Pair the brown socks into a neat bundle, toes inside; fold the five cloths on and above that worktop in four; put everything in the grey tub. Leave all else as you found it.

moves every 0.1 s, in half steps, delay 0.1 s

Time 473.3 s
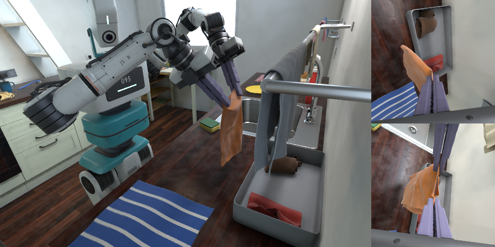C526 R526559397563577514573448455003e424541358 L539559416524580445573448456003e506501526

hold
hold
hold
hold
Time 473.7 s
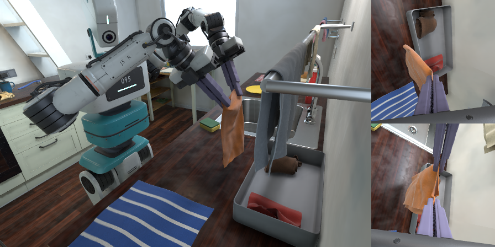C526 R526559397563577514573448455003e424541358 L539559416524580445573448456003e506501526

hold
hold
hold
hold
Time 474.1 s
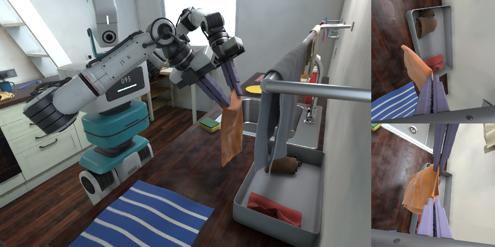C526 R526559397563577514573448455003e424541358 L539559416524580445573448456003e506501526

hold
hold
hold
hold
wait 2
